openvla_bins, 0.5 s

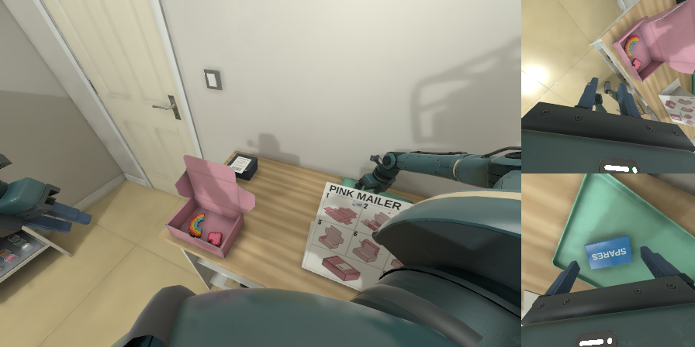R 447 86 750, -5 62 78, 98 -12 16, 110. L -397 104 368, 21 52 83, 93 -37 0, 36. Base. Head -25 42. Camera 1420, 0 -74 -67

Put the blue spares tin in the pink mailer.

129 146 149 128 128 128 255 128 128 128 128 128 128 83 128 128 128 128 128
